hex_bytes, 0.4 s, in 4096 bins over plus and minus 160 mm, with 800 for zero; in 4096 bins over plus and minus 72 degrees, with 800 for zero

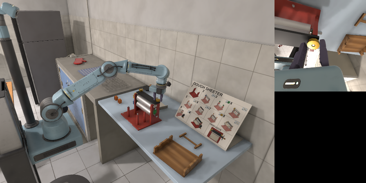R 160 563 1038, 1 100 -1, 87 -1 -49, 36. Base. Camera 752, 0 44 90, 100 -1 0

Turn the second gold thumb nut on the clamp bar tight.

8AB7B58027FB7FE2B1806800800800
